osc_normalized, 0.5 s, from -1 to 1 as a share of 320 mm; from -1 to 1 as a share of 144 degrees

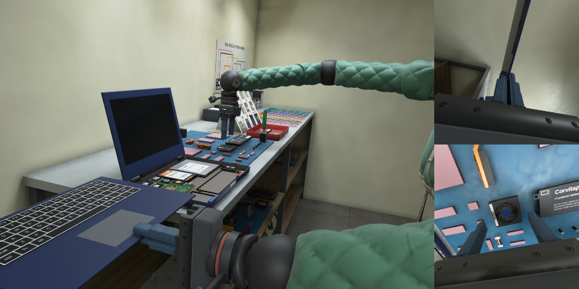R 826 -230 78, 0 0 -100, 1 -100 0, 76. L 654 613 88, 100 0 0, 0 0 100, 3. Base. Camera 392 999 343, 35 -91 -23, -93 -37 6

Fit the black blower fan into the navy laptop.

[-0.002, 0.004, -0.001, 0.000, 0.000, 0.000, -0.38, 0.000, 0.000, 0.000, 0.000, 0.000, 0.000, 1.00, 0.000, 0.000, 0.000]
